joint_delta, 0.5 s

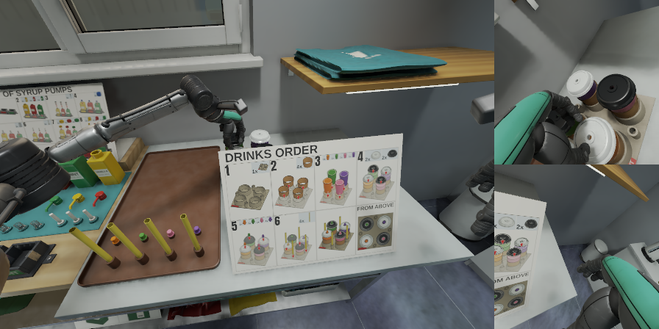R joints 76 77 -48 136 64 -101 76, 426 -284 235, 0 0 -100, 89 -46 0, 96, tips 15 -12 123, 21 106 124, 4 106 125, -13 107 122, -28 104 102. L joints 86 53 -71 96 65 -67 32, 613 208 164, 1 -1 -100, -98 20 -1, 34, tips 16 -26 123, 23 -74 125, 6 -75 124, -10 -40 65, -22 -39 58. Torso joints 224. Base. Camera 151 24 484, 73 23 -64, 27 -96 -4

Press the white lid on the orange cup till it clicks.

L476501493498482526504509t499508501i500498500m500499501r500500501l500501501
